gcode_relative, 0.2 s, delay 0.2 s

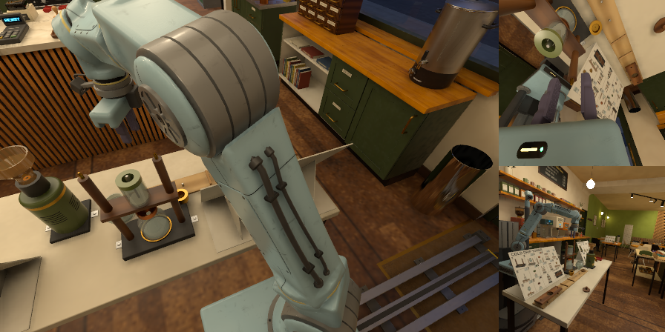R 506 232 359, -1 1 -100, 90 -43 -1, 32. Base. Camera 13 154 696, 62 -26 -74, -38 -92 0

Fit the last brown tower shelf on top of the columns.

G91 G1 X13.0 Y-42.7 Z-17.5 A0.1 B0.1 C1.8 S32.4
